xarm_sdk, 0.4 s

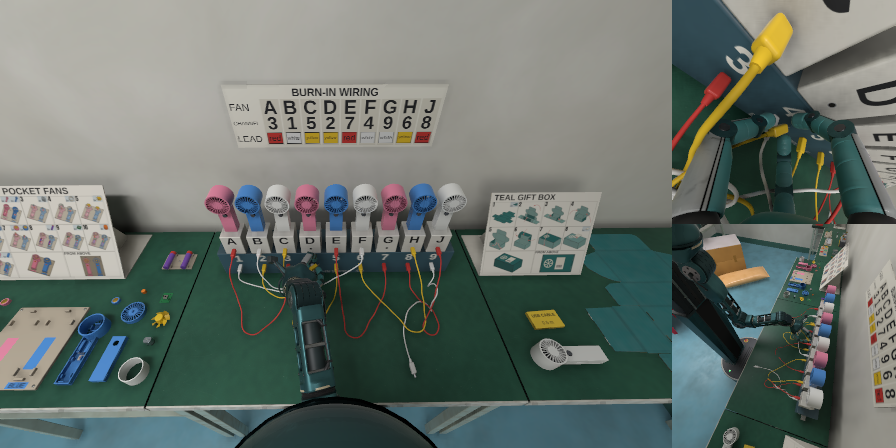R 600 72 72, 82 -26 -51, -1 -90 43, 23, tips 0 -20 152, 17 10 152, -17 10 153. Base. Head 0 46. Camera 111 0 757, 70 0 -72, 0 -100 0
arm.set_servo_cartesian([599.5, 71.6, 71.8, 140.3, -48.0, 30.9])
arm.set_gripper_position(131)
arm.move_thumb(0.0, -20.5, 152.3)
arm.move_index(16.7, 9.6, 152.0)
arm.move_middle(-16.7, 9.7, 152.7)
base.move(0.0, 0.0, 0.0)
head.move(0.1, 45.7)

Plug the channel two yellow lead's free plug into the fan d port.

arm.set_servo_cartesian([598.2, 70.6, 76.7, 140.3, -48.1, 30.8])
arm.set_gripper_position(62)
arm.move_thumb(0.0, -15.8, 152.4)
arm.move_index(11.1, 6.4, 152.6)
arm.move_middle(-10.8, 6.1, 152.8)
